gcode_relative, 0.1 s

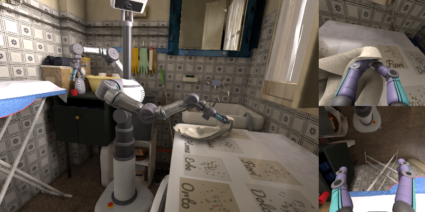R 270 53 244, 0 0 -100, 0 100 0, 83, tips 0 -50 96, 8 49 97, -8 49 97. L -554 247 118, -88 18 -43, 13 98 14, 0, tips 0 3 96, 8 1 97, -8 -4 98. Camera -350 893 316, 13 -96 -23, -99 -15 5

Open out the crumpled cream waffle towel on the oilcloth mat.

T2 G91 G1 X0.0 Y16.2 Z-4.5 A-1.6 B0.9 C-1.6 S0.0
